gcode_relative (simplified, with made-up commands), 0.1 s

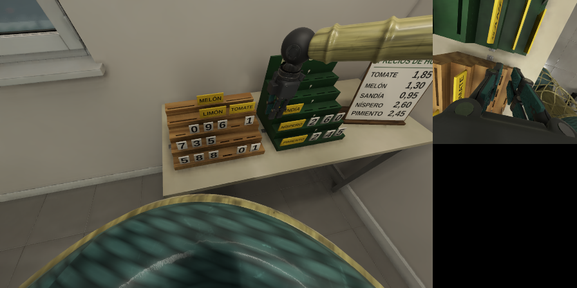R 637 -42 184, 0 0 -100, -87 -50 0, 20. Base. Head 18 53. Camera 121 23 602, 57 19 -80, 31 -95 0

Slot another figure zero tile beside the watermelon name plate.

G91 G1 X-17.5 Y12.6 Z-6.9
